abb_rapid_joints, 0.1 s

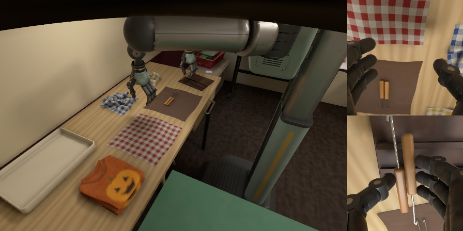R joints 88 44 -112 102 -68 -7 -22, 495 -248 844, 1 -1 -100, -98 18 -1, 24, tips 0 -21 144, 23 20 147, 0 21 146, -23 22 146. L joints 94 36 -107 93 -75 2 -33, 555 205 916, 1 0 -100, 100 -1 1, 74, tips 0 47 145, 23 -45 147, 0 -45 147, -23 -45 147. Torso joints 769. Base. Camera 92 842 1446, 32 -70 -64, -91 -42 1
T_ROB_R: MoveAbsJ [88.4,44.3,-111.6,102.5,-68.1,-6.6,-22.3], vmax, fine, tool0;
T_ROB_R: g_MoveTo 24.4;
T_ROB_R: Set_thumb [0.0,-21.1,144.3];
T_ROB_R: Set_index [23.0,20.4,146.6];
T_ROB_R: Set_middle [0.0,21.0,146.3];
T_ROB_R: Set_ring [-23.0,21.6,146.3];
T_ROB_L: MoveAbsJ [94.2,35.6,-106.7,93.3,-75.3,1.9,-33.2], vmax, fine, tool0;
T_ROB_L: g_MoveTo 74.4;
T_ROB_L: Set_thumb [0.0,47.0,144.8];
T_ROB_L: Set_index [23.0,-45.0,146.6];
T_ROB_L: Set_middle [0.0,-45.1,146.6];
T_ROB_L: Set_ring [-23.0,-45.1,146.6];
Set_torso [768.6];
Set_base [0.0,0.0,0.0];

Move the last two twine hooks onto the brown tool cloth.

T_ROB_R: MoveAbsJ [87.7,39.6,-110.3,101.9,-69.2,-6.8,-19.0], vmax, fine, tool0;
T_ROB_R: g_MoveTo 9.9;
T_ROB_R: Set_thumb [0.0,-12.0,141.2];
T_ROB_R: Set_index [23.0,14.4,144.6];
T_ROB_R: Set_middle [0.0,16.1,144.4];
T_ROB_R: Set_ring [-23.0,16.0,144.6];
T_ROB_L: g_MoveTo 75.2;
T_ROB_L: Set_thumb [0.0,47.4,144.8];
T_ROB_L: Set_index [23.0,-45.2,146.6];
T_ROB_L: Set_middle [0.0,-45.2,146.6];
T_ROB_L: Set_ring [-23.0,-45.2,146.6];
